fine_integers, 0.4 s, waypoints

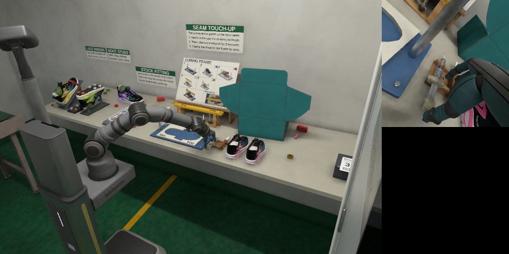R 544 -342 45, 6 -1 -100, 98 -19 6, 47, tips 13 -1 105, 13 81 105, 5 36 62. Base. Camera -655 -1023 922, 73 49 -48, 52 -85 -7
54418,-34194,4522,23834,19693,618,4720,1314,-131,10453,1315,8073,10513,546,3625,6193,0,0,0

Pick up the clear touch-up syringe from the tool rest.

54444,-34219,3060,23831,19681,622,4725,1305,-154,10447,1320,8077,10511,545,3624,6182,3,-12,0
